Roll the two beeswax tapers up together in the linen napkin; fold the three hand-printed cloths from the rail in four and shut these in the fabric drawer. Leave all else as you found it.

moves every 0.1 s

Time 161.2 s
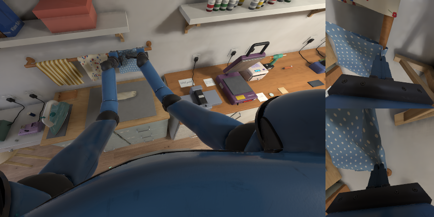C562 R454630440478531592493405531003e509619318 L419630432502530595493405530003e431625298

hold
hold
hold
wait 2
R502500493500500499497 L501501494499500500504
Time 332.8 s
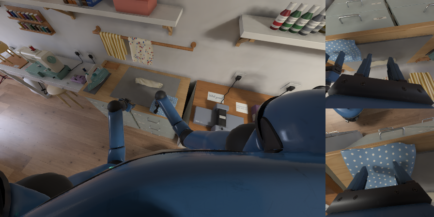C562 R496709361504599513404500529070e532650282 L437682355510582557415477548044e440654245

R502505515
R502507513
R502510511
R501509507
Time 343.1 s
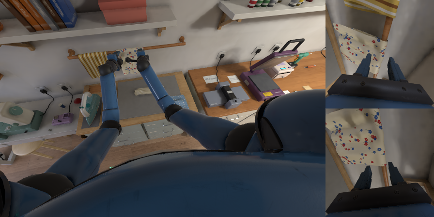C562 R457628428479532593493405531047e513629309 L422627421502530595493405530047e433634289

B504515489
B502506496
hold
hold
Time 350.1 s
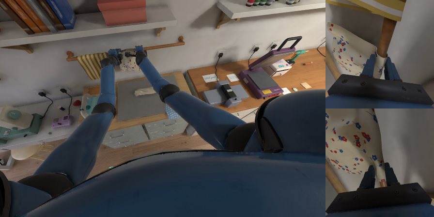C562 R452632447479531593494405530030e506608325 L416632439503530595493405530029e429617304

R500500499500500500497 L500500500500500500497
L500499500
R500500500500500500497 L500500500500500500497
hold
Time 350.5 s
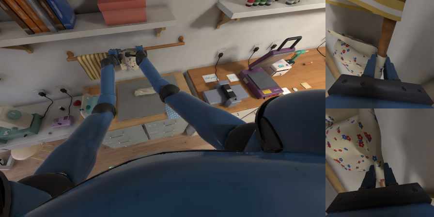C562 R452632447479531593494405530025e506608325 L416632439503530595493405530025e429617305

R500500500500500500497 L500500500500500500497
hold
R500501500500500500497 L500500500500500500497
hold
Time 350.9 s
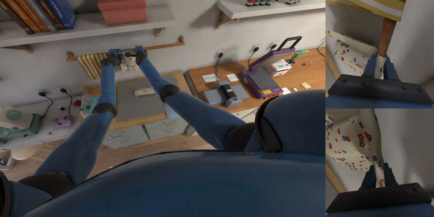C562 R452632447478531593493405530025e506608325 L416632439503530595493405530025e429617305

hold
hold
hold
hold
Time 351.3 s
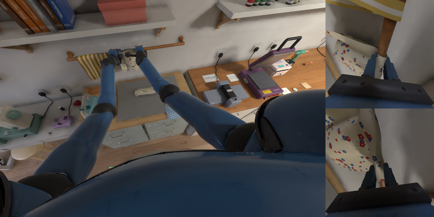C562 R452632448478530593493405530025e506608325 L416632439503529596493405530025e429617305

R501500499 L501501499499500500500
hold
R501500498 L501500498
L501500497
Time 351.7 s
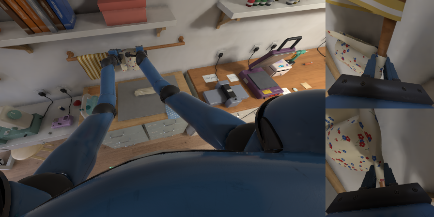C562 R452632447478530593493405530024e506609324 L417632439503530595493405530025e429618304

R501500497499500500497 L502500497
L502500496
R502499496 L502499495
R502499495 L502499495
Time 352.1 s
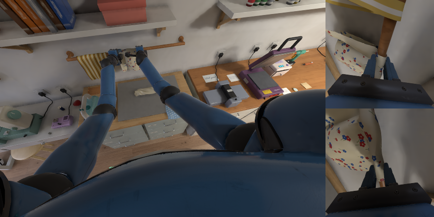C562 R452632446478531593493405530024e507610323 L417632438503530595493405530025e429618303

R502499495 L502499495
R501499495 L502499494
R501499494 L502499494
R502499494 L502499495499500500497
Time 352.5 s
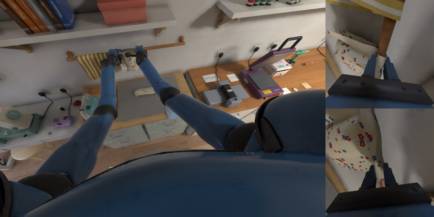C562 R453632446478531593493405530024e507612322 L417632437503530595493405530025e429619302

R501499495 L502499495
R501499495499501500497 L502499495
R501499495 L501499495
R501499496500500501497 L501499495500500500497
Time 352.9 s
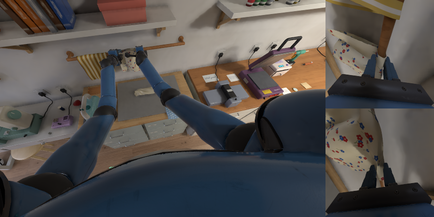C562 R453631445479532593493405531022e507613322 L417631437503530595493405531024e429620302

R501499497500500501497
R501499498500500500497 L501500498500500500497
R500499499500500500497 L500501499500500500497
R500500499500500500497 L500501499499500500497
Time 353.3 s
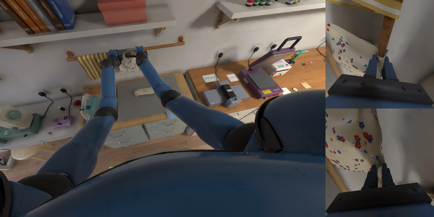C562 R453631444479531593494405531016e507615321 L417631436503530595493405530019e429621302

R500500499500500500497 L500500498499500500497
R500499499500500500497 L501500498500500500497
R500499499500500500497 L500500499500500500497
R500499498500500500497 L500500499500500500497
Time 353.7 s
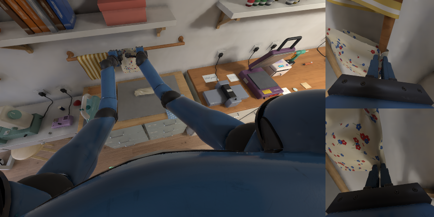C562 R453631443479531592494405531011e507615321 L418631435503531595493405531014e430622301

L500500499500500500497
R501498498500500500497 L501499499500500500497
R501499498 L501499499500500500497
R501499499500500500497 L500499498
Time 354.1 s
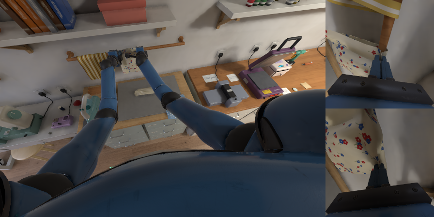C562 R453630442479531592494405531003e508616320 L418631434502530595493405530007e430623300

R500500499 L500499498500500500497
R500500498
R500500498500500500507 L501503499
R500500498 L500502498
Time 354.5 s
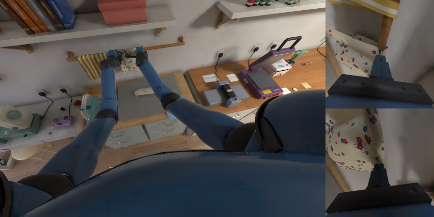C562 R453630442479531592494405531002e508617320 L418630434502530595493405530004e430624300

L500502498
R501499499 L500501498499500500507
R501499498
R501499498 L501501499
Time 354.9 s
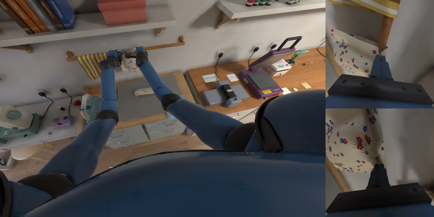C562 R454630441479532592494405531003e508618319 L418630433502530595494405530003e430624299

hold
L500501499
hold
L500500500
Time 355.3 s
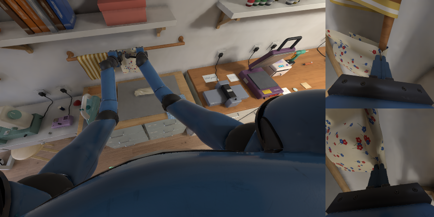C562 R454630440479531592494405531003e508619318 L418630432502530595494405531004e430625298

hold
hold
hold
hold
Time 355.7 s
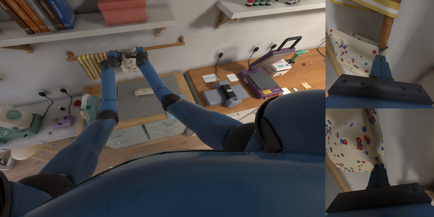C562 R454630440479531592494405531003e508619319 L418630432502530595494405531004e430625299

hold
hold
hold
hold
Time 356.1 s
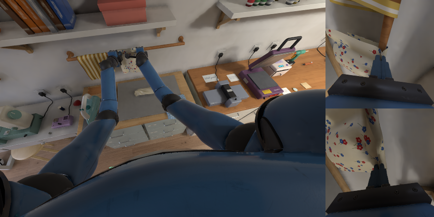C562 R454630440479531592494405531003e508619318 L418630432502530595493405531004e430625299

hold
hold
hold
hold
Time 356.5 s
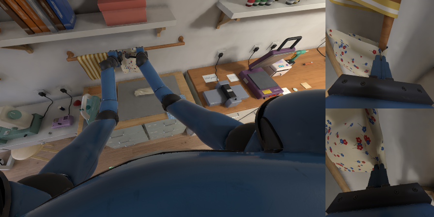C562 R454630440479531592494405531003e508619318 L418630432502530595493405531004e430625299

hold
hold
hold
R501500494500500499492 L501500493499500499492
R503500487 L503501486
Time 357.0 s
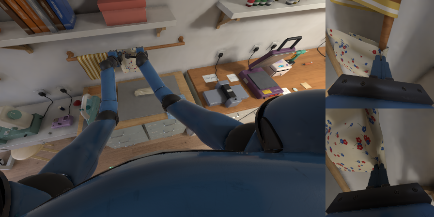C562 R454630439479532592493405531003e509620317 L419630431503531595493405531003e430626297

R505501480499500499500 L504501480499500499500
R506501475497500499500 L505500476498500499500
R507502473497500499500 L506502473497500500500
R507503472497500499500 L507503472496500499500
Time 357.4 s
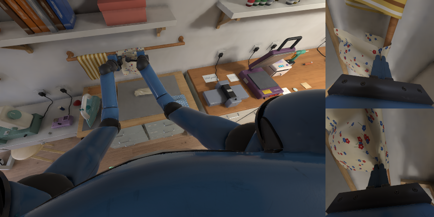C562 R456631431479535591492406534002e512628310 L420631422503534594492406534003e432633290

R506505471496500499500 L506504471496500499500
R506507470495500499500 L506506470496501499500
R506509469495500499500 L506509469495501499500
R506510469495500499500 L505510469495500499500
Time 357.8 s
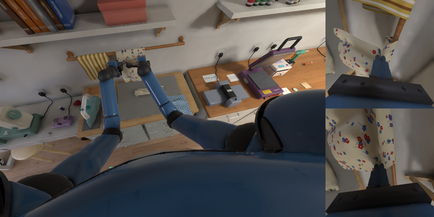C562 R460634416479541589491409540002e515636302 L423634407504540591491409541003e433640280

R506511469495500498500 L505511469495500499500
R505512470494500498500 L505512470495500498500
R504512472494500499500 L503512472494500498500
R503512475494500499500 L502511475494500499500
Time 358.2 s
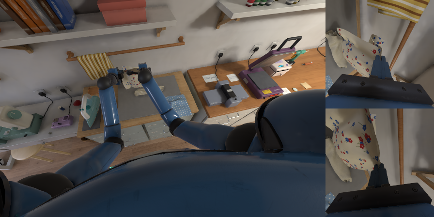C562 R462639402480549585489413547002e518642294 L425639394505547588489413548003e435646271

R501510479495500499500 L502509479495500499500
R500508483495499499500 L501508482495499499500
R499508486495497498500 L500507483494497499500
R498507488496495498500 L500507482494495498500
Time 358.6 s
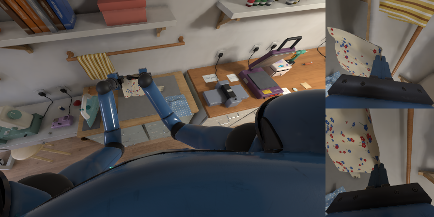C562 R462643394479556581486417554002e520644290 L426643385503554584486417554003e436648266

R497506491496493499500 L500507481494493498500
R496506493496491499500 L499506481495491498500
R494506494496489498500 L498505481495489498500
R492505495497487498500 L499506481495487498500
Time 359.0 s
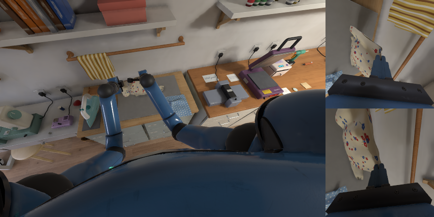C562 R460646391470561574476420556002e521645290 L425646376494561579476422558003e438650261

R491505497497486498500 L499505481495486497500
R491505498497486498500 L499505481495486497500
R489505498497485498500 L499505481496485497500
R489504498498485498500 L500505482496485496500
